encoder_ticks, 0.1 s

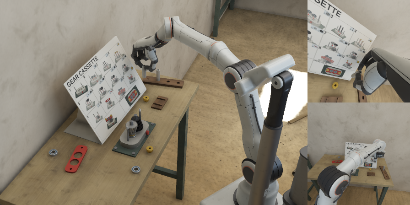R joints 1 21 74 -3 56 -35, 769 44 141, 3 1 -100, 97 23 3, 2, tips 25 49 154, 26 83 156, 9 64 90, -14 60 80, -31 59 72. Torso joints 325. Base. Camera -624 947 1246, 65 -44 -62, -57 -82 -1
2060,2285,2886,2018,2688,1653,2,25,49,154,26,83,156,9,64,90,-14,60,80,-31,59,72,325,0,0,2048

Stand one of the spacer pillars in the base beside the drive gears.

2025,2221,2952,2013,2694,1657,0,26,59,150,28,73,152,9,64,90,-15,62,79,-30,59,72,325,0,0,2048
